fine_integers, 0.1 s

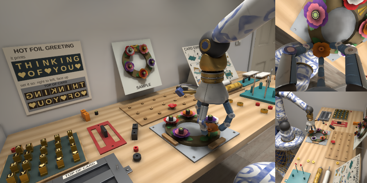R 323 66 61, -1 0 -100, 24 -97 0, 51, tips 0 -33 147, 29 18 147, -29 17 147. Base. Camera 54 457 344, 83 -45 -32, -50 -86 -9
32306,6558,6127,31141,3861,-104,5111,0,-3307,14651,2896,1779,14655,-2904,1691,14679,0,0,0

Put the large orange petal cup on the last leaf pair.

32273,6473,5507,31149,3863,-92,3645,0,-3196,14557,2643,1681,14612,-2633,1573,14631,13,-6,-1
